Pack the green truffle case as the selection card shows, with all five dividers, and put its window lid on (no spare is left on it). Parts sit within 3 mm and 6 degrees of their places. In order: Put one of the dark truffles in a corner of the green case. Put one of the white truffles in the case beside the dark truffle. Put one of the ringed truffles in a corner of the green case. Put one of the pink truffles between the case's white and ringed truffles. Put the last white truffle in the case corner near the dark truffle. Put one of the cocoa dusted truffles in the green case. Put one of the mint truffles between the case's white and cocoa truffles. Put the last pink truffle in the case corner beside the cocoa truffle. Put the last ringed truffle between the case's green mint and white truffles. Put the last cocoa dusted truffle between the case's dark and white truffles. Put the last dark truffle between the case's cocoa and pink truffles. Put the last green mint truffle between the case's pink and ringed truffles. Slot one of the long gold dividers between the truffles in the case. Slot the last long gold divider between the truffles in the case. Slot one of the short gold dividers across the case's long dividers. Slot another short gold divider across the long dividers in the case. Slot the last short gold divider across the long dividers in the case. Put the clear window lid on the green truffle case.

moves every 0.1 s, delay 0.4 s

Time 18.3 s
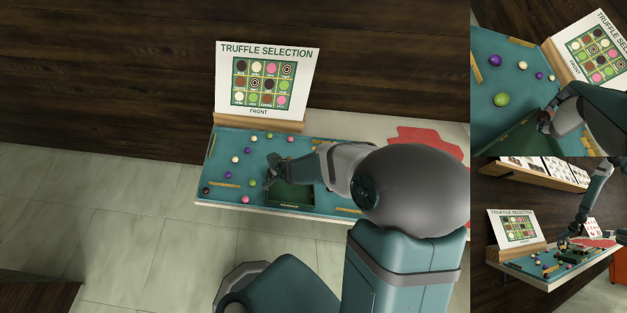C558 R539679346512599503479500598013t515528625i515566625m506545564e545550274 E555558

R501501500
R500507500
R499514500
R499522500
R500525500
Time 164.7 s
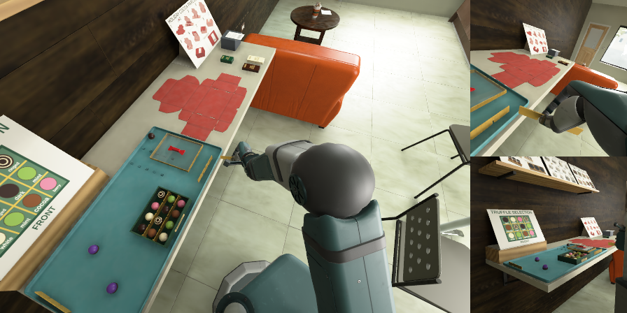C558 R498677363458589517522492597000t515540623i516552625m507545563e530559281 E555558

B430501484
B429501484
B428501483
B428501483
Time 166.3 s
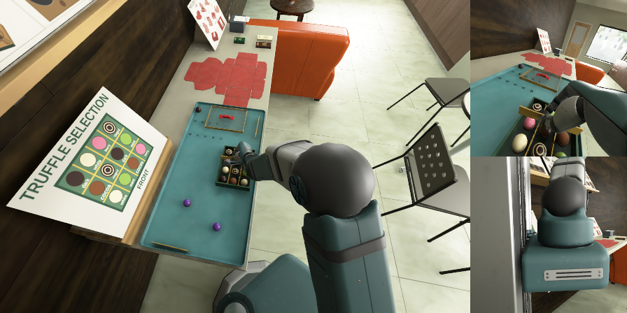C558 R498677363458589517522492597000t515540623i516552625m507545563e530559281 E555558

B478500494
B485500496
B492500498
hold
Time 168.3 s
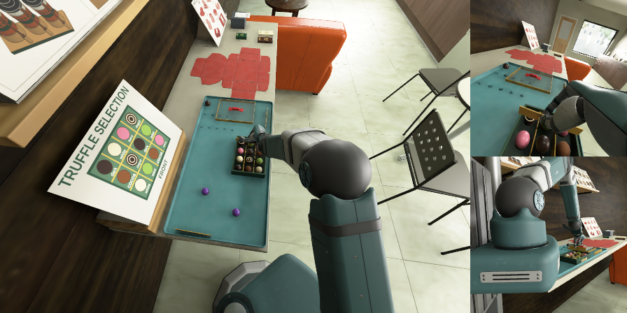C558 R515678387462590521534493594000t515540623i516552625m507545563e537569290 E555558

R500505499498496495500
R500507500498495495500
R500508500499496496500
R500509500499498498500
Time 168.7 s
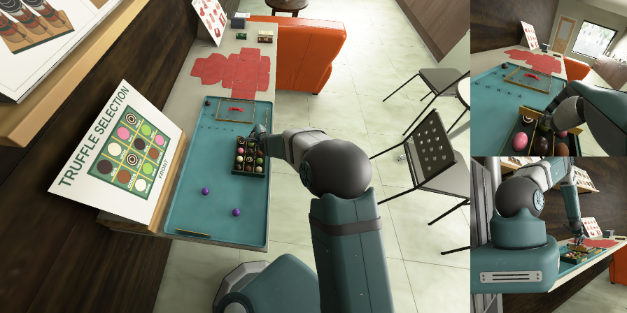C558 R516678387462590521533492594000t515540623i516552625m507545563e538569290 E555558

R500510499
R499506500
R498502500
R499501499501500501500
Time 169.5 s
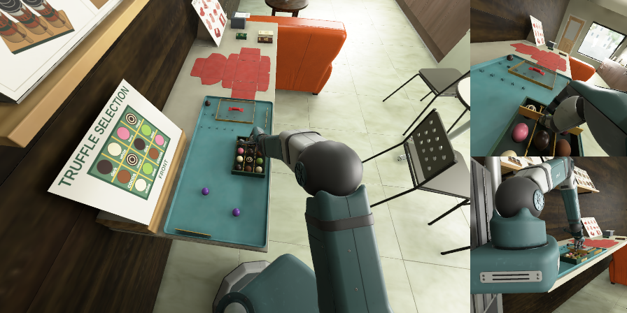C558 R516684387467593516527493596000t515540623i516552625m507545563e537572292 E555558

hold
R500500500
hold
hold
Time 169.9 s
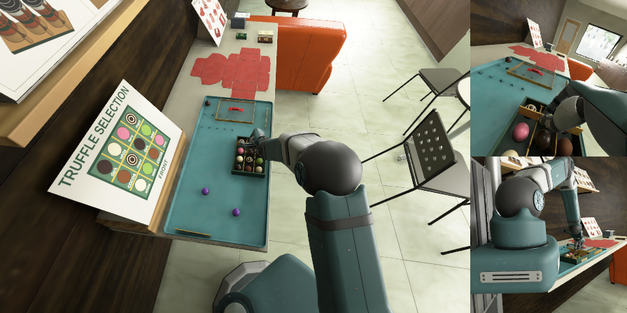C558 R516685386465592519529491595000t515540623i516552625m507545563e537573292 E555558

R500500500501500500500
hold
R500504500
R500507500
R500508500i502490496
R500507500
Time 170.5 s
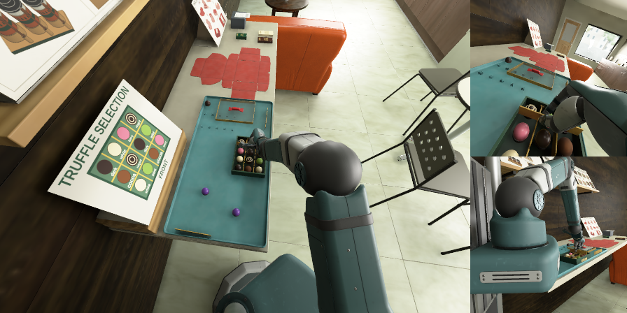C558 R516685387465591520529490595000t515540623i516552625m507545563e537573292 E555558

R501505500
R501503500t501507498i501493497
Rt500502499i500498499
R500500499t500499500i500501500
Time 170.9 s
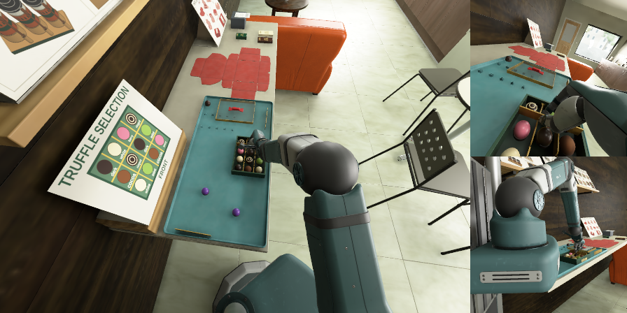C558 R516687387465591520529490595000t515540623i517552625m507545563e537575293 E555558

Rt500498500i500502500
hold
hold
hold
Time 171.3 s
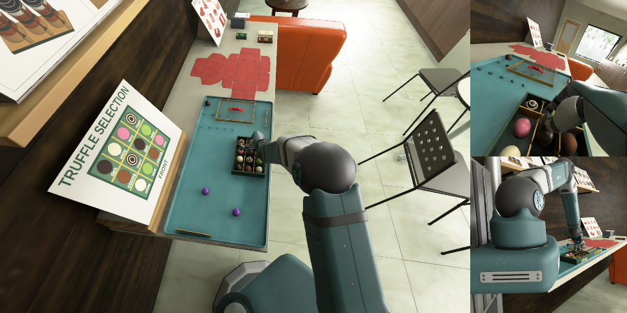C558 R516689387465591520529490595000t515540624i517553625m507545563e537576294 E555558

R500496500
R500491500
R500484500
R500480500
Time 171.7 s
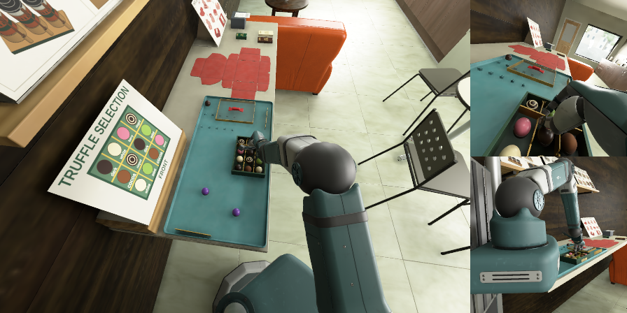C558 R516689386465591520529490595000t515538624i517555625m507545563e537576294 E555558

R500483500
R500489499
R500495500
R500498500
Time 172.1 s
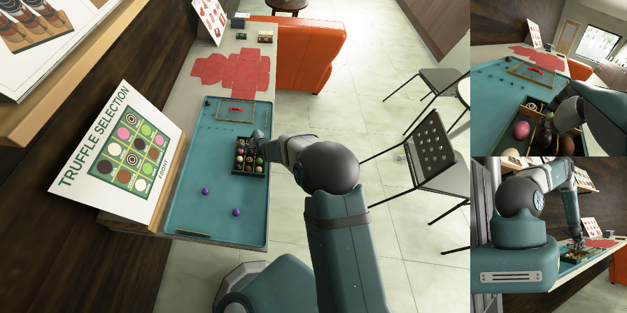C558 R516685387465591520529490595000t515538624i517555625m507545563e537573292 E555558

hold
hold
Rt500503501i500497501m499499512
hold
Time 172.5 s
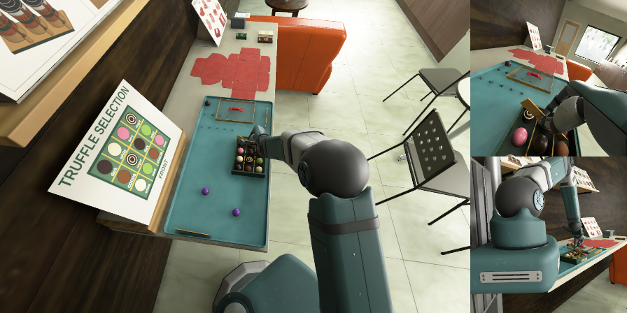C558 R516680387465591520529490595000t515538624i517555625m507545563e537570290 E555558

Rt500504501i500496500
Rt500502499i500496499m500500502
Rt501506497i501492497m500500498
Rt501511495i502489495m500500497
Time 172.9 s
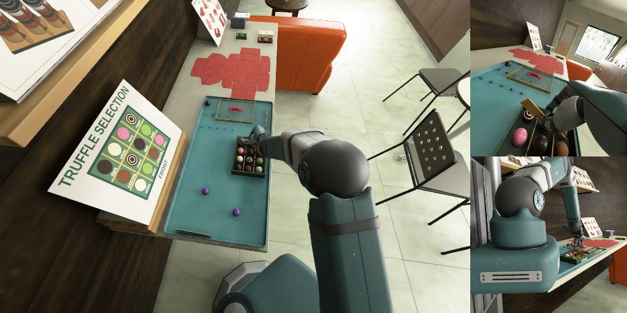C558 R516680387465591520529490595000t515538624i517555626m507544565e537570290 E555558

Rt502513495i502490496m500500497
Ri501493497m501500497
Rt501513496i501494497m501500497
Rm500500497
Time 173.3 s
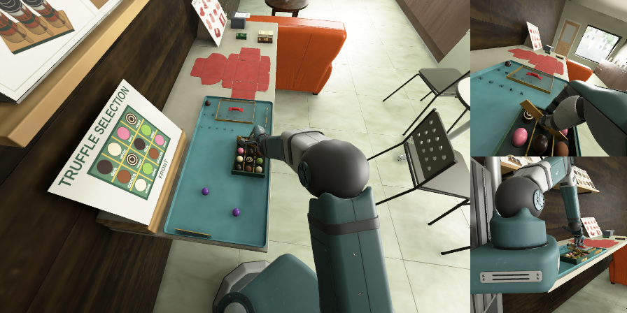C558 R516680387465591520529490595000t515539625i517552626m506544574e537570290 E555558

hold
R500501500m500500497
R500503501
R499506502t502513495m500500497
R499509502
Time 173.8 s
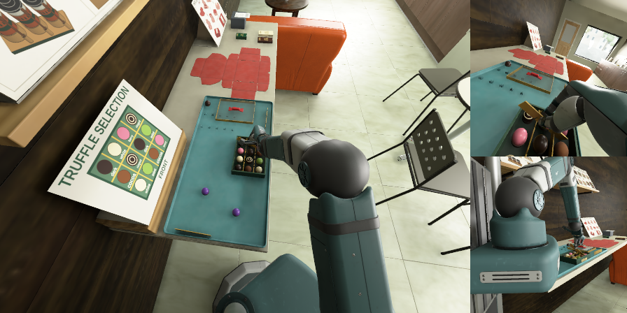C558 R516680387465591520529490595000t515538625i517549625m506544568e537570290 E555558

R498510502i501494497m500501498
R499508502
R499505501t501510497i501496498
R500503501t500503499i500499500m500499500
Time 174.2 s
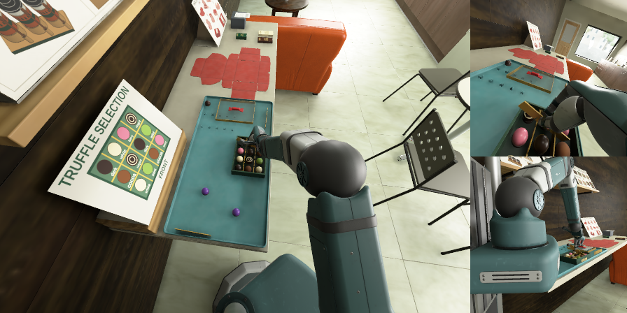C558 R515682387465591520529490595000t515538625i517549625m506544565e537571291 E555558

R500501500t500499500i500501500m500499501
Rt500497500i499503501
Rt500495500i499505501
Rt500493500i498517502m500500504
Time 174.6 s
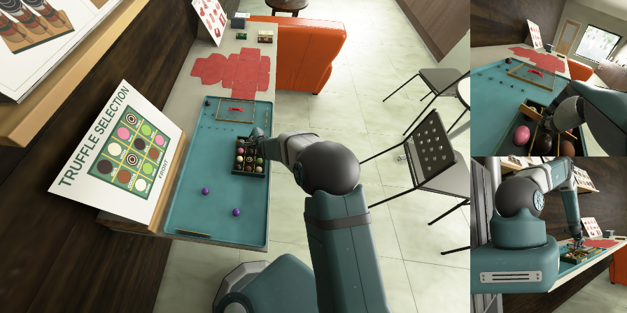C558 R515685388465591520529490595000t515537624i517549625m506545564e537574293 E555558

Rt500495500i498513501m500500506
Rt500501500i499510501m500500506
Rt500504500i500500498m500500505
hold
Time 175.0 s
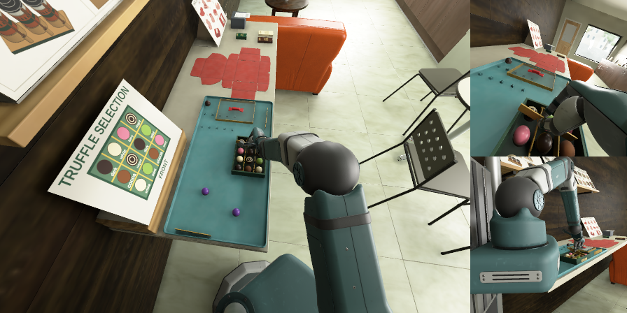C558 R515685388465591520529490595000t515533625i517552626m506544565e537574293 E555558

Rm500500502
Rm500500502
hold
hold
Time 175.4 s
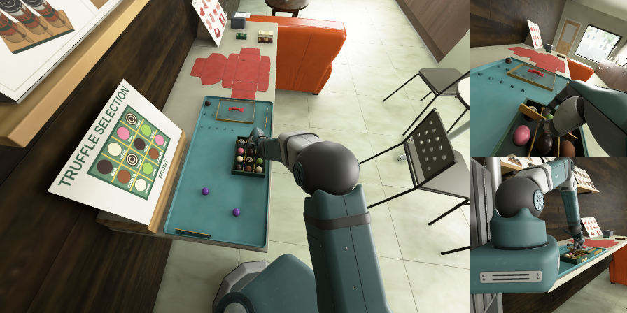C558 R515685388465591520529490595005t515533625i515561626m506544572e537574293 E555558

R500501499
hold
R500501498
R500501498t500506500i501495500
R500501498
Rt500506500i501494500
R500500500t500506500i500494500
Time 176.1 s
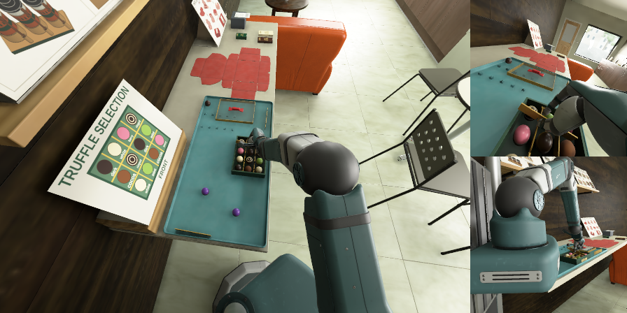C558 R515685388465591520529490595003t515534625i515560626m507544574e537574293 E555558

Rt500503499i500497499
Rt501507497i501494497m500500498
Rt501511496i502490496m500500497
Rt501512496i502489496m500500497
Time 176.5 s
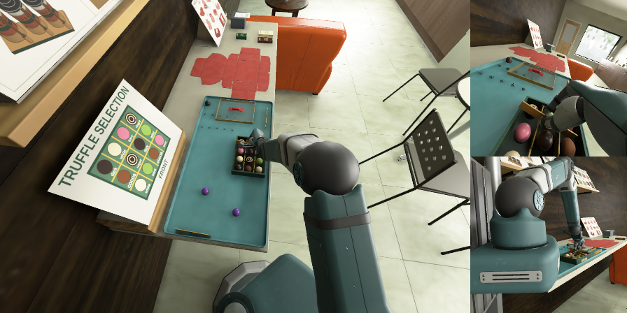C558 R515686387465591520529490595000t515539625i516556626m507544574e537574293 E555558

Rm500500497
R500499500m500500497
R500494500m500500497
R500488500m500500497
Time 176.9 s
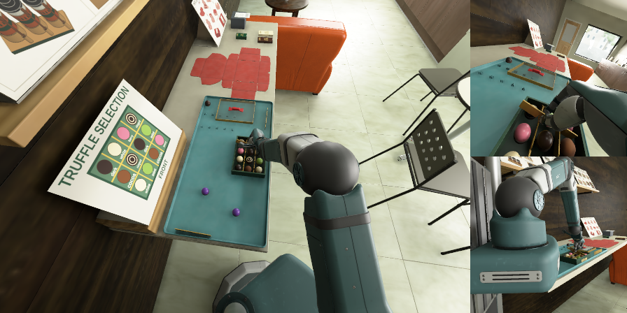C558 R515686387465591520529490595000t515541624i516554625m507544573e537574293 E555558

R502483499
R504481499m500500497
R508484498500501500500
R510491498m500500497
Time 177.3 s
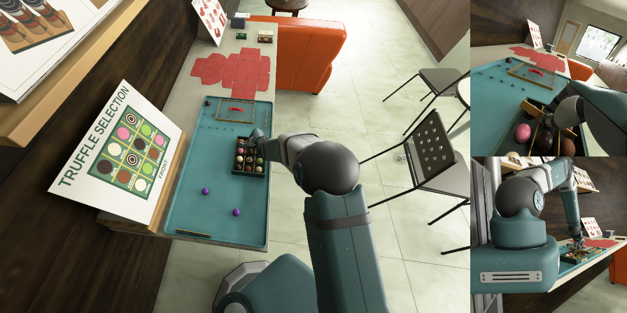C558 R515685387465591520529490595000t515542624i517554625m507544569e537573292 E555558

R507496499500501500500
hold
Rm500501498
hold
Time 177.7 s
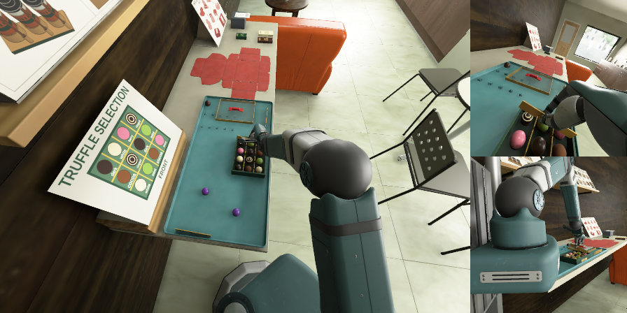C558 R517678387465591521530490595000t515542624i517554625m507544566e538568289 E555558

hold
R500503500
R499506500
R498508500
R498509500
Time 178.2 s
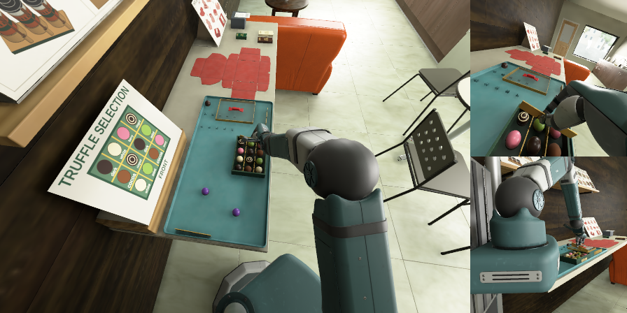C558 R519677386465591521530490595000t515542624i517554625m507545563e539567289 E555558

R497508500
R497507500500499500500
R498507500
R498506500
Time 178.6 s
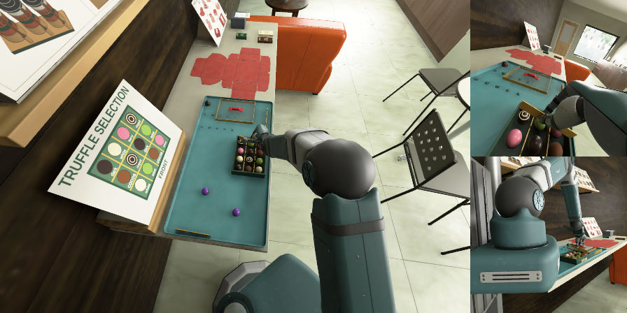C558 R518679387465591521530490595000t515542624i517554625m507545562e538569290 E555558

R498501500
R498496500
R498493500
R499494500
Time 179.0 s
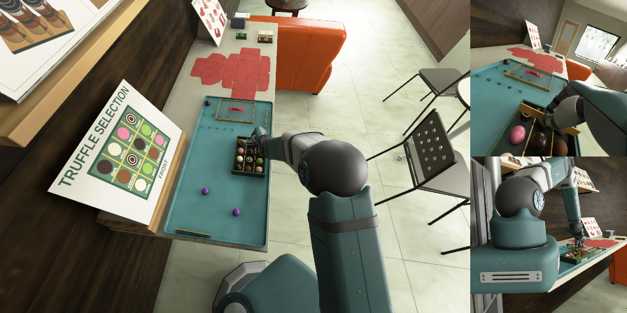C558 R517682387465592521529490595000t515542624i517554625m507545562e538571291 E555558

R499497500
R500499500
hold
hold
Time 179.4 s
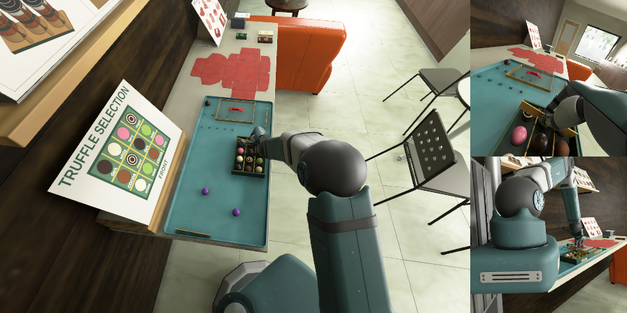C558 R516681387465591520529490595000t515542624i517554625m507545562e537571291 E555558

R500495499
R501491498
R504490498
R508492498500501500500
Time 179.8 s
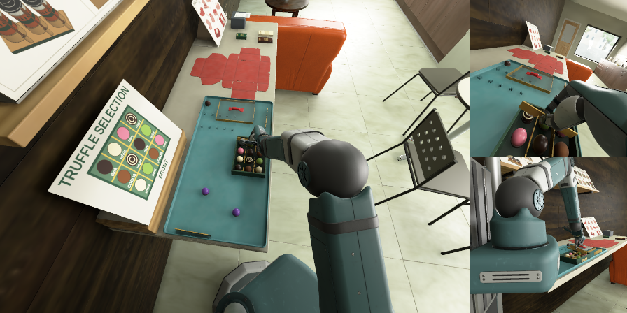C558 R516681387465591520529490595000t515542624i517554625m507545562e537570291 E555558

R511498498500502500500
R511503498
R506507499
R501509500
